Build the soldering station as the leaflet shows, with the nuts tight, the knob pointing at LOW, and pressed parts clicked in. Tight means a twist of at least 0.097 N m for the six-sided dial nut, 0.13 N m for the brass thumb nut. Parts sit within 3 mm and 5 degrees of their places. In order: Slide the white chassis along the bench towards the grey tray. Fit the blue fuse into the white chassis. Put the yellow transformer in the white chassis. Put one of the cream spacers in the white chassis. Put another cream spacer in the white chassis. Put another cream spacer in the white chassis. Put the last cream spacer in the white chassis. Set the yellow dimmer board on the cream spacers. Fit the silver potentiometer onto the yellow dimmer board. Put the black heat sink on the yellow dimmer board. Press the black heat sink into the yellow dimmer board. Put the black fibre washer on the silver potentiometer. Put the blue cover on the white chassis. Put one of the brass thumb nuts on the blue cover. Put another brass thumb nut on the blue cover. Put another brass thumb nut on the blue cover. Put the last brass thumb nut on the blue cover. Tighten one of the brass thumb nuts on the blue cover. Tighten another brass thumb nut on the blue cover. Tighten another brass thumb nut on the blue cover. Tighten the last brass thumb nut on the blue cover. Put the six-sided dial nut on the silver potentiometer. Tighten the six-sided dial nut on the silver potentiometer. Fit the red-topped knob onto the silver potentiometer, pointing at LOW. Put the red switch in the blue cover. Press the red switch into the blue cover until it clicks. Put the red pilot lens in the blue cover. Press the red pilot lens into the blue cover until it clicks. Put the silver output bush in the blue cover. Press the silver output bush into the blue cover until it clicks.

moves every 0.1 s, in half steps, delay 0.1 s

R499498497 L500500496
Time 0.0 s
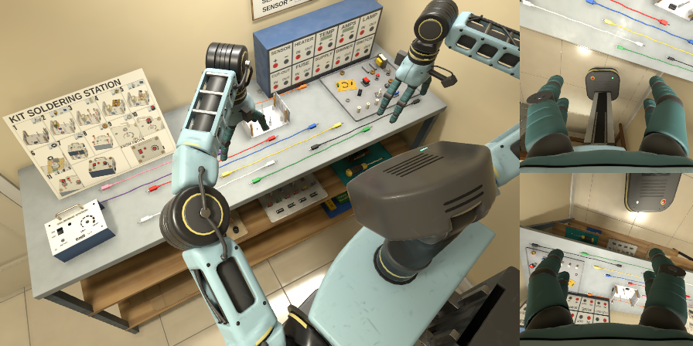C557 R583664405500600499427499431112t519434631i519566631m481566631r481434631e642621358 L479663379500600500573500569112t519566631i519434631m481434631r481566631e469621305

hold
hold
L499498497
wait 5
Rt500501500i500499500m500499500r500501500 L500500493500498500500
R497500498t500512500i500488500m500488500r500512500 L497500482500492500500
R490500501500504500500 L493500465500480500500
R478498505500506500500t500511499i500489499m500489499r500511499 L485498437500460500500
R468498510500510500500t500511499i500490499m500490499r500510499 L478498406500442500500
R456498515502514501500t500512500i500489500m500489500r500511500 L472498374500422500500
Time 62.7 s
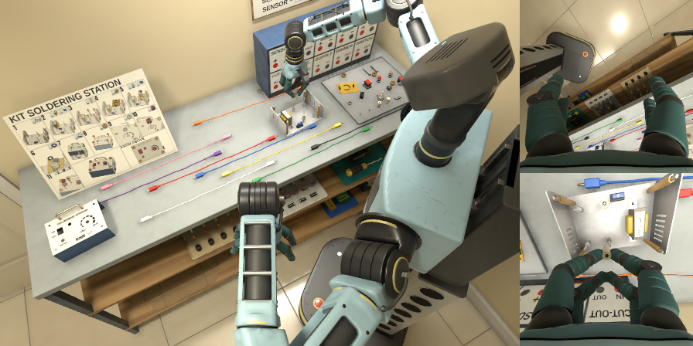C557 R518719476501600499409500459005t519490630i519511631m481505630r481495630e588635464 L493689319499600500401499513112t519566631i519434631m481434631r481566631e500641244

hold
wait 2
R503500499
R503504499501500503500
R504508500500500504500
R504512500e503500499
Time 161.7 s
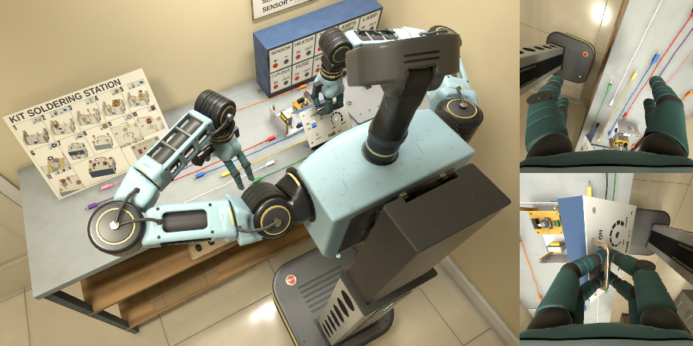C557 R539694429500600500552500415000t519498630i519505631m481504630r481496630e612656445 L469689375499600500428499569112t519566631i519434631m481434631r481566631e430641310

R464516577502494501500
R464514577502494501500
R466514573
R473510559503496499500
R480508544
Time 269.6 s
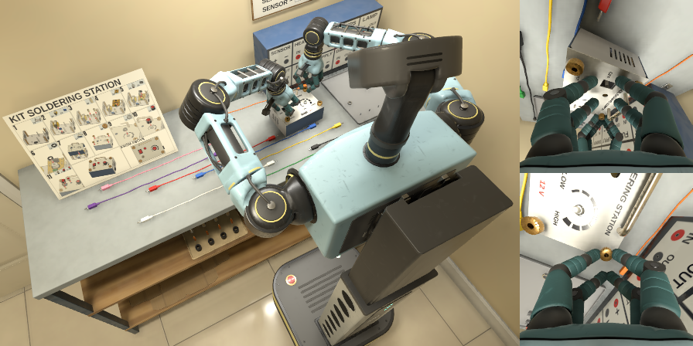C557 R532722485496600501423496563012t519486631i519514630m481506630r481495630e599661445 L510720458521593530418500557023t519519631i519481631m481481631r481519631e462639382

R509502482485652490500t500508497i500488495e498502499 Li500497502
R505500480486648492500t500505498i500492497m500492497r500508497e503500499
R502500482488628493500t500502499i500498499m500498499r500502499e503498499
R501500487492594495500t500499500i500501500m500501500r500499500e502500501
R500500496497536498500t500497500i500503500m500503500r500497500e499496502
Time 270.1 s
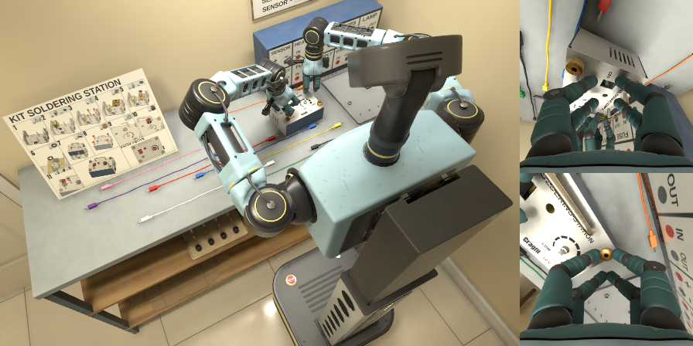C557 R534722481499600494509506599014t518485631i519515631m481507631r481494631e599661445 L510720458521593530418500557023t519519631i519481631m481481631r481519631e462639382

R500500504502478501500t500495500i500505500m500505500r500495500
R497500512507420504500i500504500
R496502518510380506500t500499500i500501500m500508500r500491500
R492502521514358508500m500507500r500492500 Lt501505501
R489502521514354508500r500493500e497498501 Lt501505502
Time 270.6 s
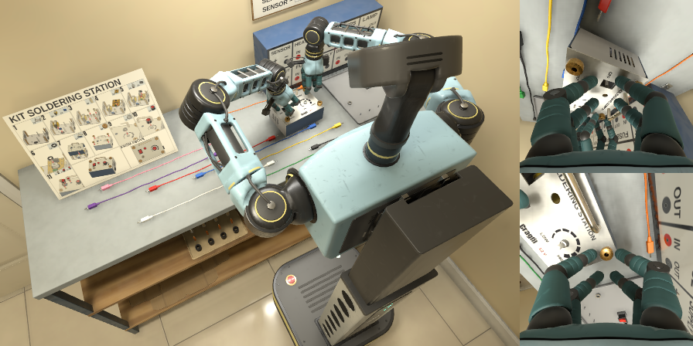C557 R534722482498600496477504597022t518480631i519519631m481514631r481487631e599661445 L510720458521593530418500557023t519519631i519481631m481481631r481519631e462639382

R488502519513370506500
R489502514511396505500
R493502507507434504500m500501500
R495502504503466502500
Li500496503
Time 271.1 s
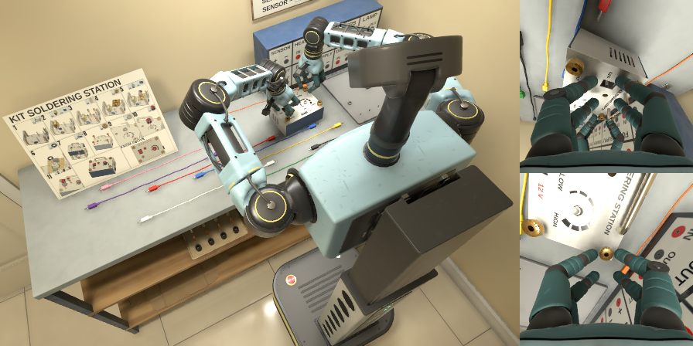C557 R532722485495600501417495556021t518481631i519519631m481518631r481482631e599661445 L510720458521593530418500557023t519519631i519481631m481481631r481519631e462639382

hold
hold
hold
Rt500505500i500496500m500496500r500504500
hold
Rt500505500i500496500r500504500 Li500495502
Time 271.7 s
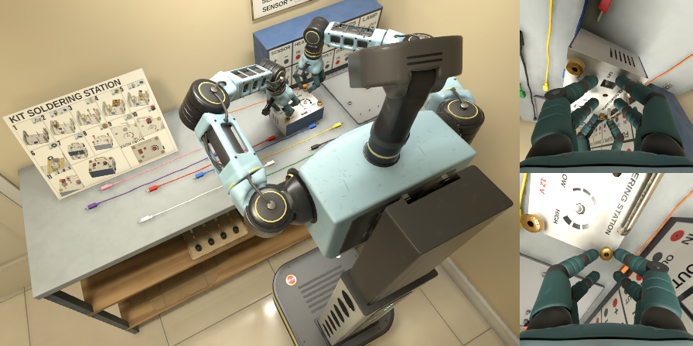C557 R532722485495600501416495553017t518483631i519517631m481517631r481483631e599661445 L510720458521593530418500557022t519520631i519481631m481481631r481519631e462639382

R497502501t501500500i500501500m500496500r500504500
Rt500499500m500496500r500504500
Rm500496500r500504500
R497504501m500496500r500504500 Li500495502
R499504502500502500500m500496500r500504500
R500504500500510500500m500496500r500504500 Lt500506501
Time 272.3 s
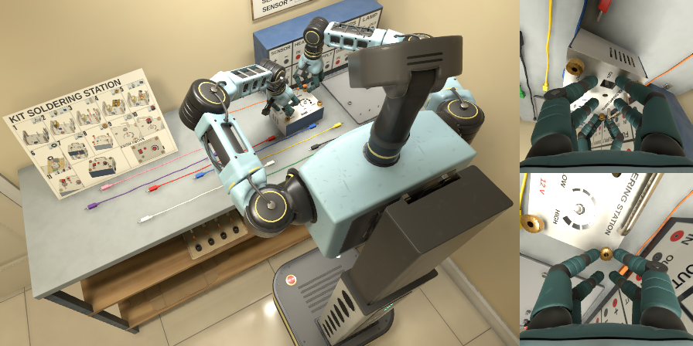C557 R532722485495600501416495553017t518484631i519517631m481511631r481489631e599661445 L510720458521593530418500557022t519519631i519481631m481481631r481519631e462639382

R500504500498522499500m500496500r500504500
R504504498497538498500m500496500r500504500
R505504496495552497500t500505498i500492498m500493497r500507497 Li500494502
R504504493493562496500t500517493i500476489m500478487r500522487
R504504493493564496500t500526486i500463477m500466473r500534473 Lt501505502
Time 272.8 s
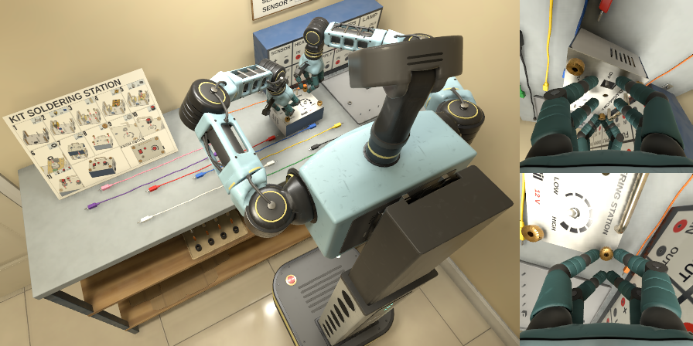C557 R533722485496600501426496567015t518485631i519516631m481507631r481494631e600661445 L510720458521593530417500556023t518520631i519481631m481481631r481519631e462639382

R501502494495556497500t501527484i500462473m500464469r500537469e497496501
R500500496495544497500i500462473m500464470
R499500497497528498500 Li500494502
R498500499498516499500t500526485 Li500494502
Li500494503
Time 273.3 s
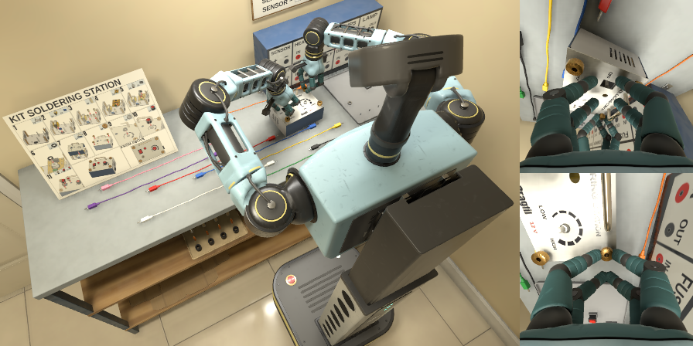C557 R534722484498600498453501588010t519487629i519513630m481505629r481495630e599661445 L510720458521593530418500557023t519519631i519481631m481481631r481519631e462639382

Li500494503
hold
hold
R499500502498510499500 Li500493503
R498498499498522499500
R499498497497538498500
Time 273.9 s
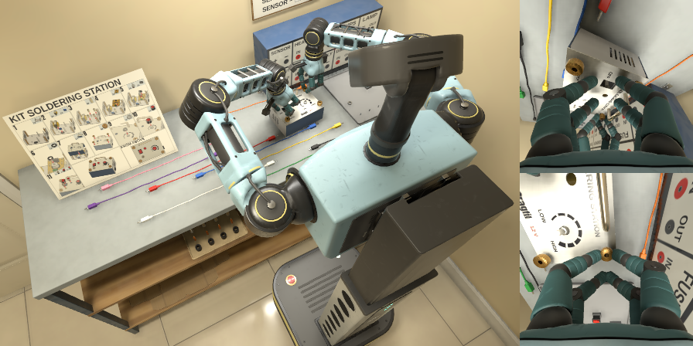C557 R534722483498600498457501590010t518487629i519513630m481505629r481495630e599661445 L510720458521593530418500557023t519519631i519481631m481481631r481519631e462639382

R500498496495548497500
R500498496495548497500 Lt501506502
R499498497495542497500 Lt501506502
R498498499497528498500 Lt501506503
hold
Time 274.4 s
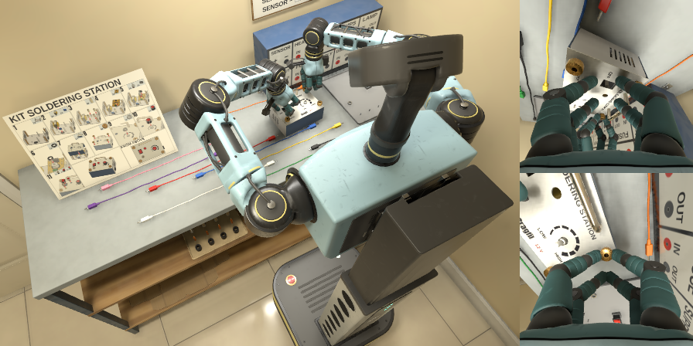C557 R534722482499600496483504598009t518487629i519513630m481505629r481495630e599662445 L510720458521593530418500557023t519519631i519481631m481481631r481519631e462639382

hold
Li500493503
hold
Lt501507502
R499500502500504500500
R499498502500510500500
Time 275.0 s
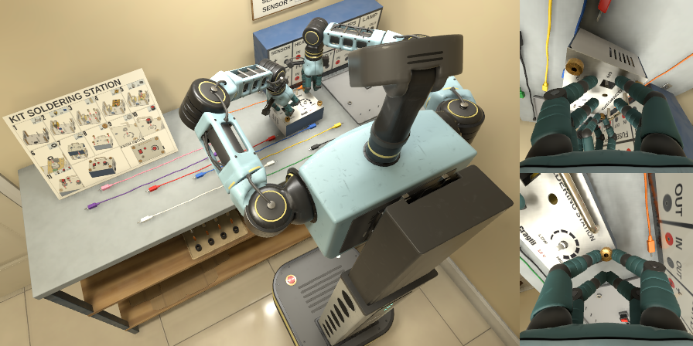C557 R534722482499600495489505599009t517487630i519513629m481505629r481495630e599662445 L510720458521593531418500557022t519519631i519481631m481481631r481519631e462639382

R498498499498518499500 Lt501507502
R498498499496528500500
R498498496496536500500
R498498496497536498500e503494499 Lt501508502
R499498497497532498500
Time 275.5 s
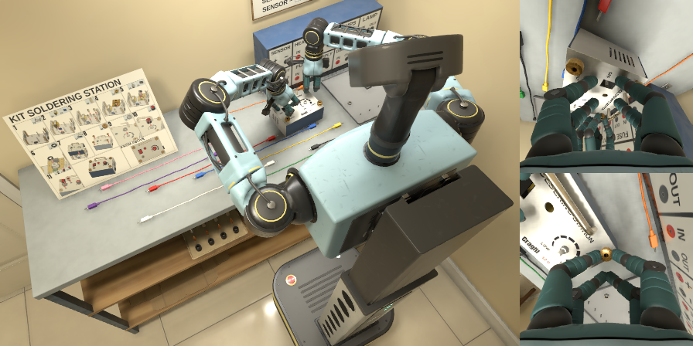C557 R534722481499600494504506600009t517487630i519513629m481505629r481495630e599662445 L510720458521593530418500557022t519519631i519481631m481481631r481519631e462639382

R498498499
hold
Lt501508501
hold
Rt502526485i499463474
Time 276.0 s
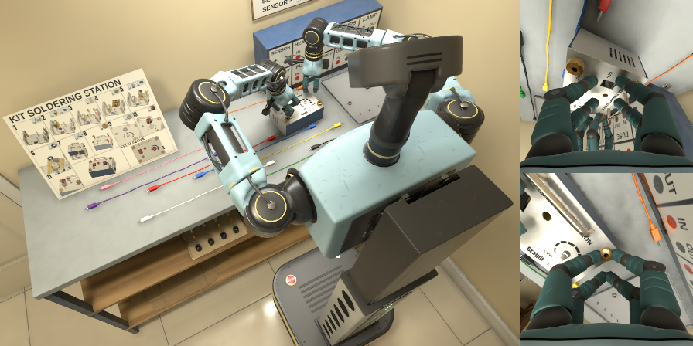C557 R534722481499600493515507599009t517487630i519513629m481505629r481495630e599661445 L510720458521593530418500557023t519520631i519481631m481481631r481519631e462639382

Li500491503
R499498502500504500500i499463474
R497498501498512499500t501526485i499463474
R498498499497522501500i499463474
R497498498496538500500i499463474 Lt500506502
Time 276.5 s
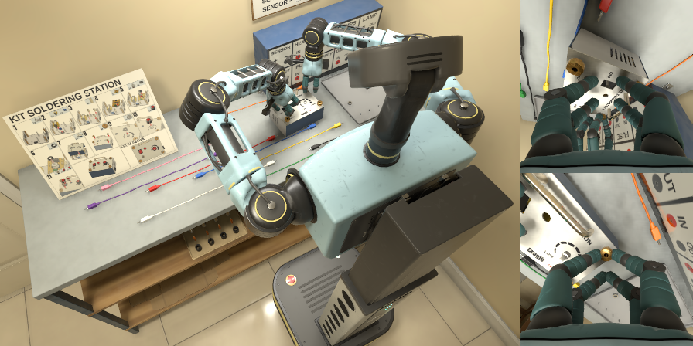C557 R534722481499600493518507598009t518487630i519513630m481505629r481495630e599661445 L510720458521593530418500557023t519520631i519482631m481481631r481519631e462639382

R496498495494548499500i499463474 Li500490502
R496498495495550497500i499463474
R496498495495542497500i499463474
R497498498497528498500i499463474 Li500491503
Ri499463474 Lt501507503i500491503
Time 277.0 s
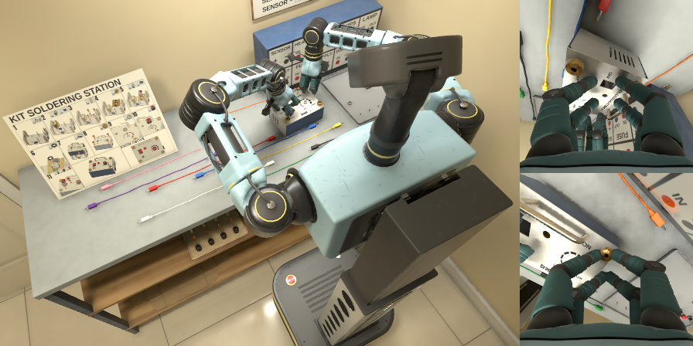C557 R533722480498600490544509589010t518487630i519513630m481505629r481495630e599662445 L510720458521593530417500556023t518519631i519480630m481481631r481519631e462639382

Ri499463474
Ri499463474
Ri499463474 Li500491503
Ri499463474
R499500502500504500500t501520490i499470482m500471480r500529479
R500498500499508502500t500507497i500489495m500489494r500511494
R500496500499514502500t500499500i500501500m500501500r500499500 Lt501508502
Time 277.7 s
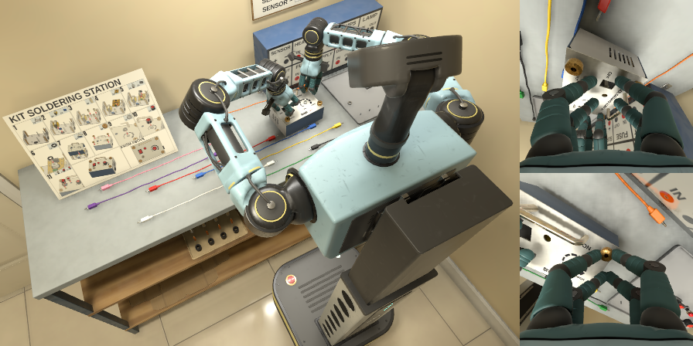C557 R533722479498599490548510587010t518487630i519513630m481505629r481495630e599662445 L510720458520593531417500556023t519519631i519480631m481481631r481519631e462639382

R498496499497520501500t500497500i500503500m500503500r500497500
R498498499498524499500t500496500i500504500m500504500r500496500 Lt501509502i500492503
R497498498497524498500 Lt501509503i500492504
R497500498497520498500i500501500
R497498498498514499500t500501500i500499500m500508500r500492500
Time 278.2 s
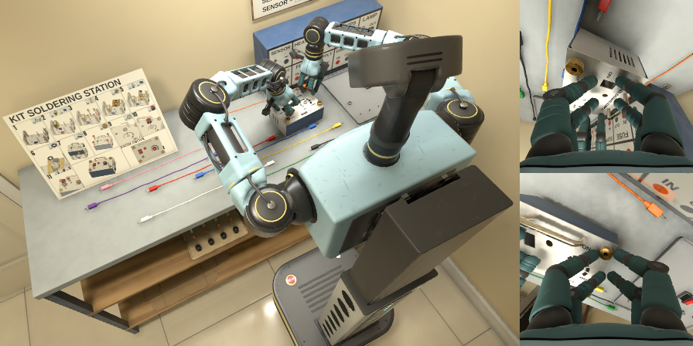C557 R533721479497599489558510581019t518482630i519517630m481509630r481491630e599662445 L510720458521593531418500557023t519519631i519481631m481481631r481519631e462639382

R497496501t501501501i500500501m500508501r500492501
R499490502t501500501i500501501m500507501r500493501 Li500490503
R499484502m500504501r500496501e502488501
R499480502t500499500e502486501
R499480502e502484501 Lt501508502
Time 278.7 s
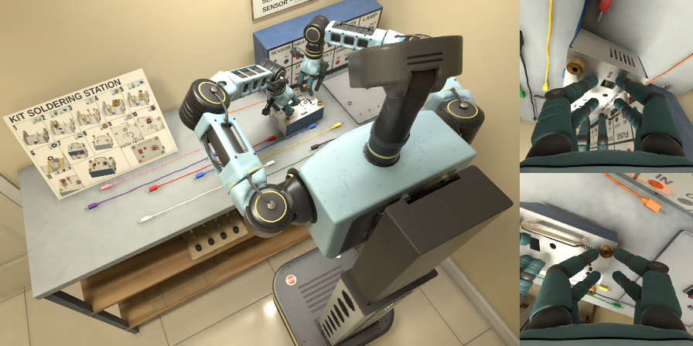C557 R533720479497599489563511577019t519482631i519518631m481517631r481483631e600661445 L510720458521593530418500557023t519520632i519481632m481481631r481519631e462639382

Rm500501500r500499500
Li500489502
R497498501 Lt500508501
hold
hold
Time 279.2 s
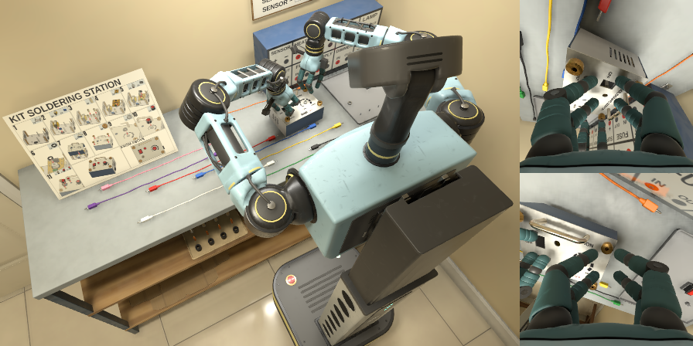C557 R533717479497599489563511577020t518481631i519518631m481518631r481482631e600659445 L510720458521593530418500557023t519519631i519481631m481481631r481519631e462639382

hold
R500498500 L497510498
R500494500 L497494498501498498500
R500490500500492500500 L498476499493490496500
R500488496500482500500t500499500i500502500m500501500r500499500 L499462497484476492500t501505502
R502490489501464498500 L503460495469456481500t501499500i500499500
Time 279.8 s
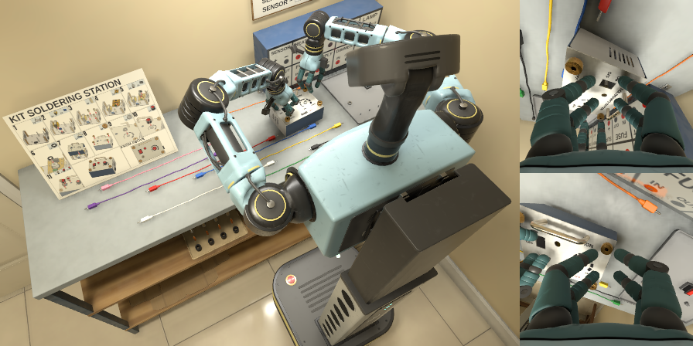C557 R533717479497599489562511577020t518481631i519518631m481518631r481482631e600659445 L510720459521593529417501555034t518525632i519475633m481481631r481519631e461638382

R505492484501444498500 L505472492457436471500t500494499i500506498
R505496484502424497500 L504488490449418457500t499493498i500508498
R506500483504406498500 L503498492450408448500
R504500482504390498500e493494500 L500502493458412446500i500504499
R508500476505378496500e500494500 L500506493470424450500t500499500
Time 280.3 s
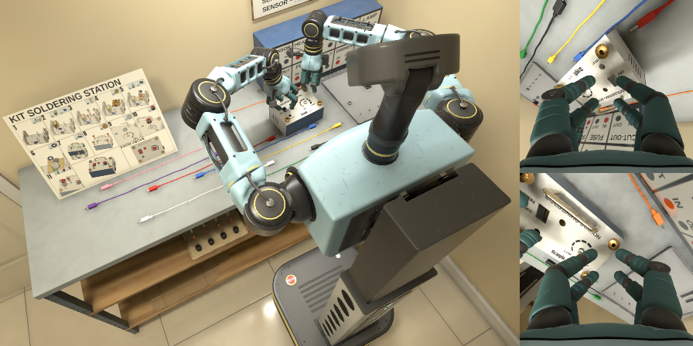C557 R534715477502599490528509596023t519481631i519520631m481519631r481481631e599658445 L511715457531594515405530511026t518520631i519478632m481481631r481519631e462640383

R509498475507368497500e506488501 L500520493482446465500
R511498474507362500500 L500534493489468479500e486528496
R511500474504358500500 L500538496e497522501
R513500475504358500500 L499532497
R511500474506360501500 L501528498
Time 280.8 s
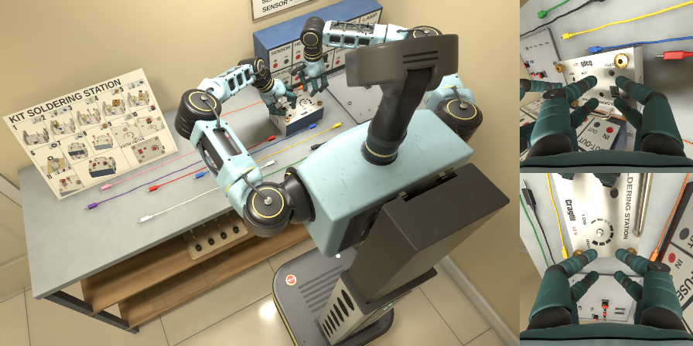C557 R536715473508600500443505582023t519481631i519520631m481519631r481481631e603656445 L511719457547587516418549472024t518519631i519480631m481481631r481519631e457645381

R510500476505364503500 L499522497
R509500478502372504500 L502520497t500503501r500503501
R511502483502380504500 L504518498t500505502r500505502
R510500485501396503500 Lt500507502r500507503
R510500487501412503500 Lt500508503r500508503
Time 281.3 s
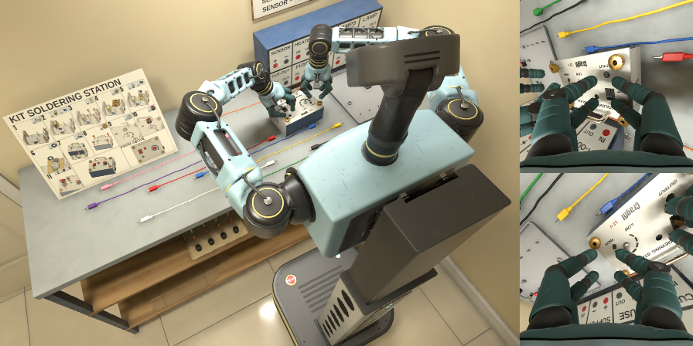C557 R537715469502600508400502505023t519481631i519520631m481519631r481481631e610656445 L510721457547587516418550472018t518514629i519480631m481481631r481514629e457647381

R506500490501434503500 Lt500510503r500509504
R504500493499454502500 Lt500511504r500510504
R502500497500472500500 Lt501512504r500512504
Lt501513504r500512504
Lr500513504
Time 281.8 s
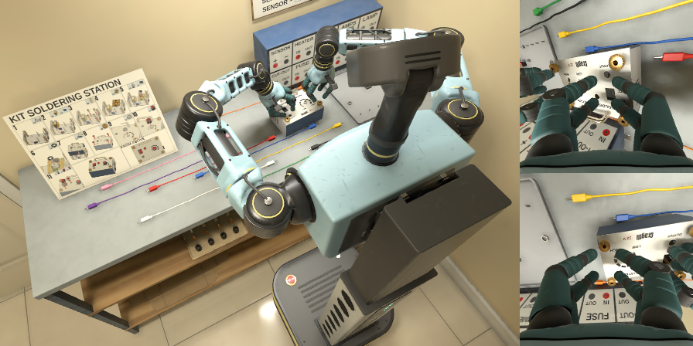C557 R538715467497600508408500460023t519481631i519520631m481519631r481481631e615657444 L510721457547587516418550472019t518515629i519480631m481481631r481515630e458647381

Lt500514504r500514504
Lt500515504r500515504
Lr500515504
R500504500 Lt501516504r500516504
R502512501 Lr500516504
R502522501t500505500i500496500m500495500r500506500 Lt501516503r500517503
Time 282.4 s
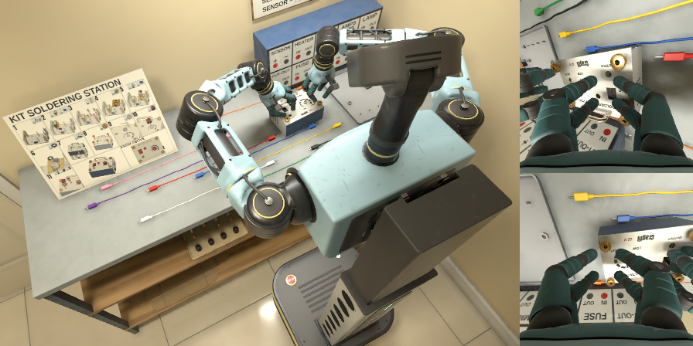C557 R539715467497600508409500458023t519481631i519520631m481519631r481481631e615657444 L511720457547587516418550472021t519517630i519480631m481481631r481516631e458646381

R502530501e500502500 Lt500517503r500517503
R503532499499500502500t500505500i500496500m500495500e500504500 Lr500517503
R501524498t500505500i500496500m500495500r500506500e500504500 Lt500517503r500517503
R500514500t500505500i500496500m500495500r500506500 Lr500518503
Rt500499500i500501500m500495500r500506500 Lt501517503
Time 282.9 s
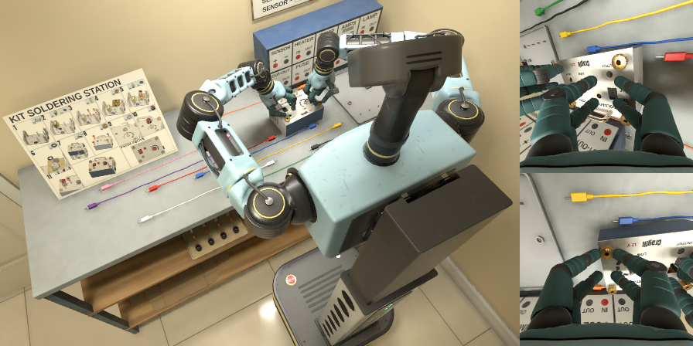C557 R539720467496600508409500458014t518486631i519516631m481513631r481488631e615658444 L511720457547587516418550472022t519518631i519480631m481481631r481518631e458646381

R500504500500504500500m500495500r500506500 Lt501517503
R502504501500524500500m500495500r500505500 Lt501518503r500518503
R505502503500550500500m500495500
R511502502500586500500t500503499i500497499m500497499r500503498
R516502501500616500500t500506498i500492498m500493497r500508496 Lr500519503
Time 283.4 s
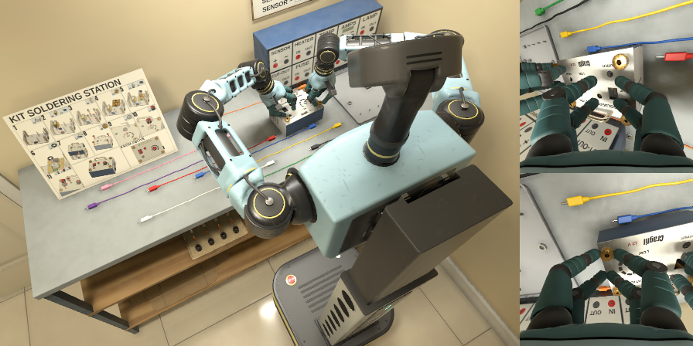C557 R540721467497600508404499473016t518485631i519517631m481508632r481494632e615659444 L511720457547587516418550472023t519519631i519480631m481481631r481518631e458647381

R518502497500636500500t500509497i500487496m500488494r500513494e497500501
R519500496500646500500t500509497i500487496m500488494r500513494
R517500492500650500500i500487495m500488494 Lt500518503
R516500486500652500500r500512494 Lr500519503
R512500484500652500500e497502501 Lt501519503
